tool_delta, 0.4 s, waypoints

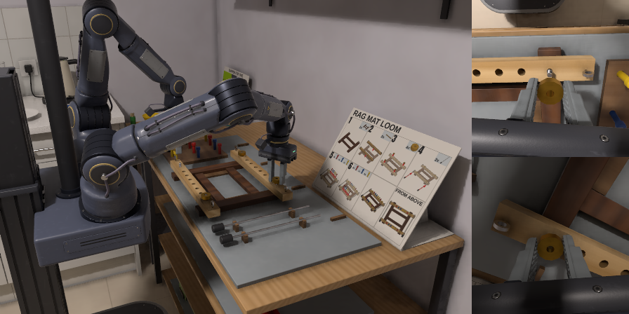R 123 570 1202, 0 100 0, -82 0 58, 29. L -209 519 1353, 0 100 0, -29 0 96, 29. Base. Camera 645, -1 38 93, 100 1 0

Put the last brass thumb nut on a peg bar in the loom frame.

R500500500500500500489 L497500532500500500490 B500500500
